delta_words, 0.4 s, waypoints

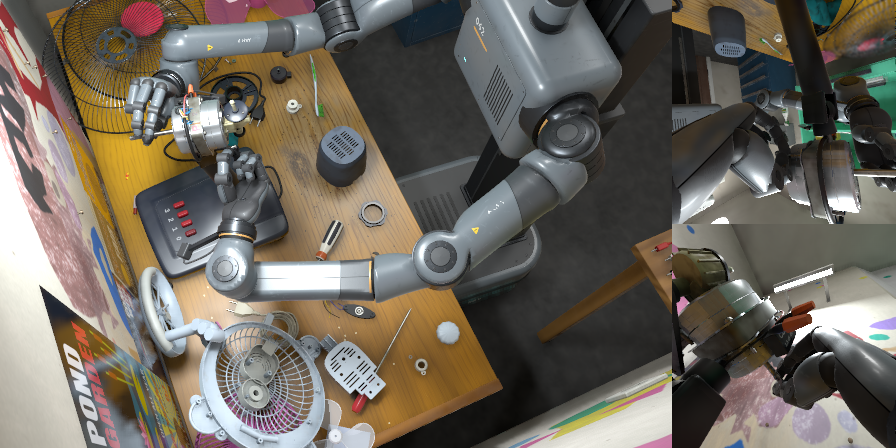R -281 987 563, -16 -4 -99, -3 -100 4, 1, tips 17 36 123, 24 53 124, 6 53 124, -14 43 56. L -145 1008 554, -24 -59 77, -47 -63 -62, 0, tips 17 -39 107, 24 -50 109, 6 -44 65, -13 -42 59. Base. Camera 1384, 3 93 38, 100 -4 0

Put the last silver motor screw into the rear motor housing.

R up 1 tipaway 0 close 1t504531485i500490496m500484490r500500500 L left 1 down 4 away 5 tipnear 2 ccw 7 tipleft 9t502498499i500505497m500500500r500500499 B500500500
